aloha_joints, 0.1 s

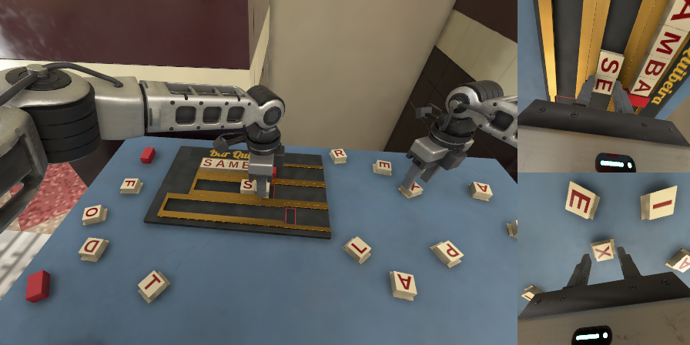R joints 67 53 -72 73 -103 86 -2, 509 -379 43, 0 0 -100, 35 -94 0, 48. L joints 87 4 -106 65 94 -73 -34, 498 -9 35, 0 -1 -100, 100 -9 0, 33. Torso joints 414. Base. Head 0 46. Camera 120 0 469, 70 0 -72, 0 -100 0
[1.511, 0.072, -1.856, 1.138, 1.642, -1.279, -0.601, 0.30, 1.167, 0.926, -1.248, 1.271, -1.797, 1.496, -0.041, 0.43, 0.414, 0.000, 0.000, 0.000, 0.000, 0.801]

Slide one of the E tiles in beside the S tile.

[1.511, 0.101, -1.857, 1.162, 1.637, -1.279, -0.606, 0.20, 1.136, 0.916, -1.255, 1.252, -1.808, 1.455, -0.043, 0.43, 0.414, 0.000, 0.000, 0.000, -0.001, 0.800]
